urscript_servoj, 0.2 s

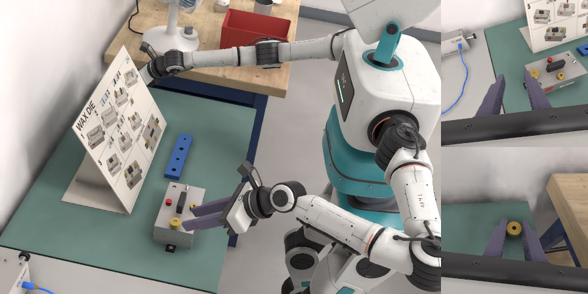R joints 58 25 -52 39 -160 41 48, 776 -417 21, 70 -29 -65, -39 -92 0, 29. L joints 93 93 -103 131 -121 37 32, 486 314 174, 72 -26 -64, -34 -94 -1, 40. Torso joints 382. Base. Camera 513 1241 1150, -5 -77 -63, -99 -3 13
servoj([1.0137, 0.4435, -0.9057, 0.6857, -2.7935, 0.7160, 0.8366]) # right
rq_move(197) # right
servoj([1.6239, 1.6146, -1.7981, 2.2834, -2.1147, 0.6432, 0.5606]) # left
rq_move(175) # left
set_torso([0.382])
set_base([0.000, 0.000, 0.0000])

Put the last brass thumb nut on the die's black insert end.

servoj([0.9816, 0.5443, -0.9560, 0.8939, -2.7805, 0.8118, 0.9198]) # right
rq_move(254) # right
servoj([1.6252, 1.6159, -1.7966, 2.2852, -2.1125, 0.6452, 0.5594]) # left
